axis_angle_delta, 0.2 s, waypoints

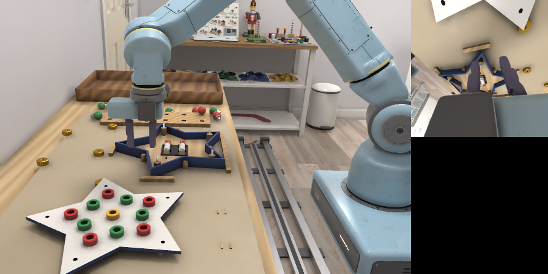R 581 30 876, 0 0 -100, 100 -1 0, 33. Base. Camera 497 737 1181, -4 -92 -38, -100 3 3

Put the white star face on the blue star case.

position: 1.3 6.3 -0.1; rotation: 0.99 -0.07 0.14 0.2
